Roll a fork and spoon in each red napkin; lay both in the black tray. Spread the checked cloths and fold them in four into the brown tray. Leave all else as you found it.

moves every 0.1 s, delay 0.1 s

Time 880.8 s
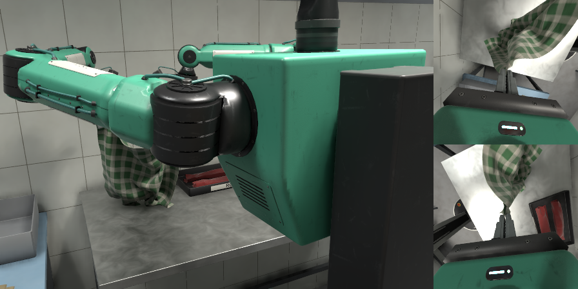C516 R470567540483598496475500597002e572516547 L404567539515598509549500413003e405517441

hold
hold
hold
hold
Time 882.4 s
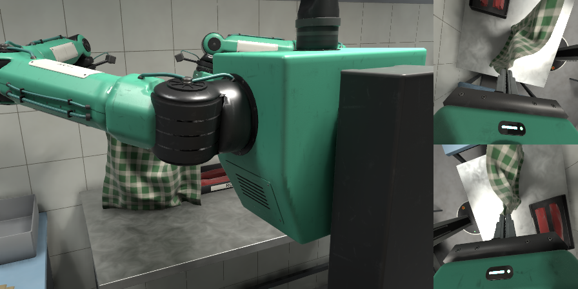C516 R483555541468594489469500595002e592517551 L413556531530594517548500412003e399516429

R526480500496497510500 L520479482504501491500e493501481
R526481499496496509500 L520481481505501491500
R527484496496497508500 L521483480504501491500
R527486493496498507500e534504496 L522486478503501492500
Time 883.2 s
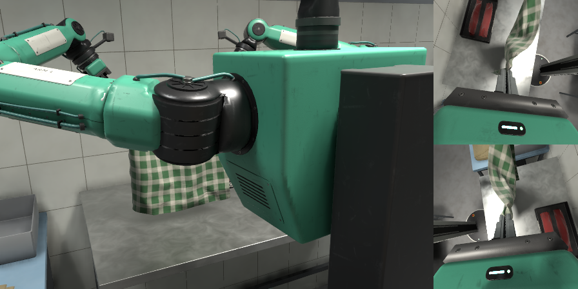C516 R505541538447582476462502592002e623523548 L431541514552582525546498411003e393517410

R529492487495499505500 L524492474502501492500
R529492487495499505500 L524492474501501492500
R529491488495498506500 L524492474501501493500
R529491488495498506500 L524491474502501493500
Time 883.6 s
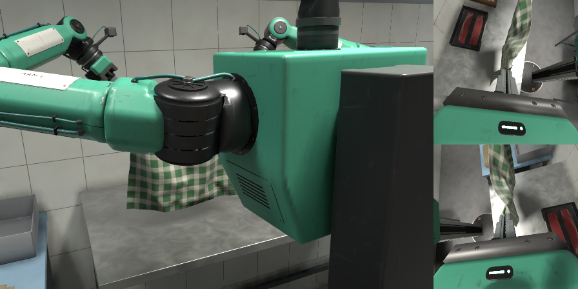C516 R518537532441575470461505592002e638526543 L441538503561575527545495411003e391519399

R529491488495499506500 L524491474502501493500
R528492488496499506500e531502482 L523491474502501492500e500502481
R523494490496499504500 L519494479501501494500
R516495492497499503500 L514496485501501496500
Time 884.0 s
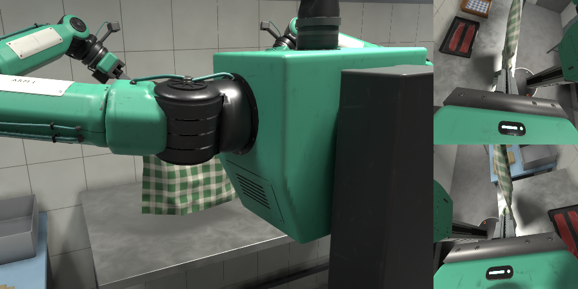C516 R530533527435567465459508591002e652529536 L451534492569567528544493410003e390521390

R508498496 L507498492
hold
hold
hold
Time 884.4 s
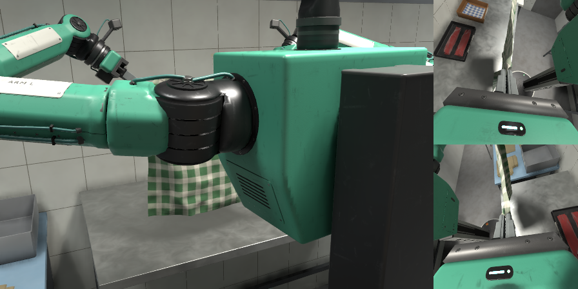C516 R534532526433564462458509590002e657529533 L455532488571564528543492410003e390522387

hold
hold
hold
L501501499500500499500
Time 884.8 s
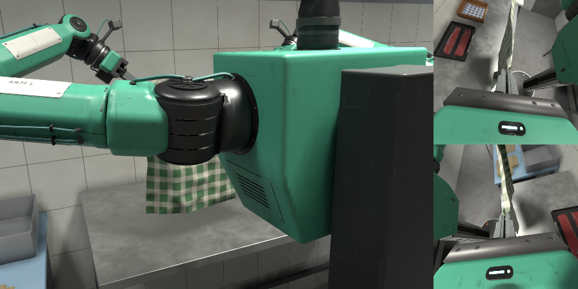C516 R534532526433564462458509590002e656529533 L455532488571564528543492410003e390522387

hold
hold
hold
hold
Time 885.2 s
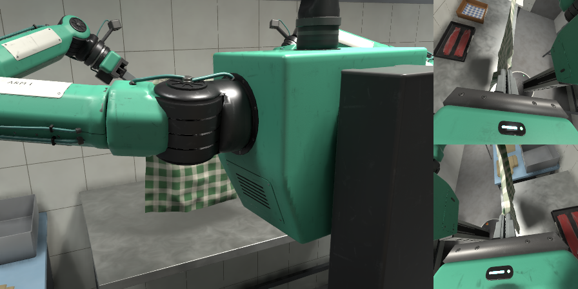C516 R534532526433564462458509590002e656529533 L455532488572564528543491410003e390522387

hold
hold
hold
hold
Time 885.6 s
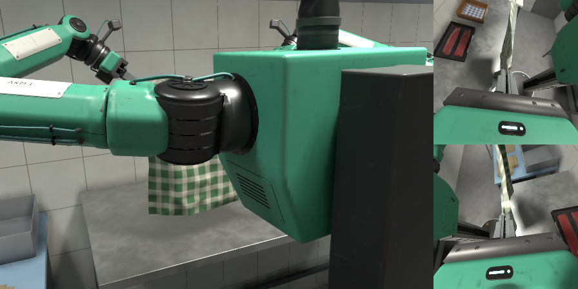C516 R534532526433564462458509590002e656529533 L455532488572564528543491410003e390522387

hold
hold
hold
hold
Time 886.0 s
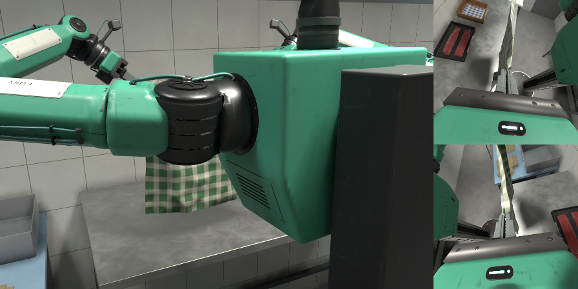C516 R534532526433564462458509590002e656529533 L455532488572564528543491410003e390522387

hold
hold
hold
hold
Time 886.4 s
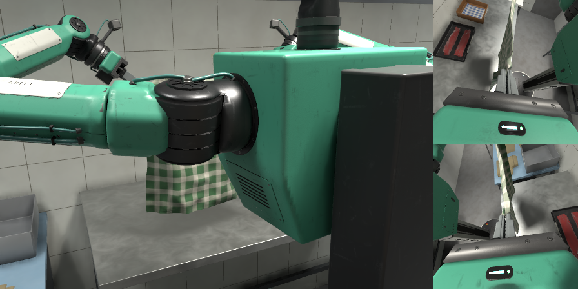C516 R534532526433564462458509590002e656529533 L455532488572564528543491410003e390522387

hold
hold
hold
hold
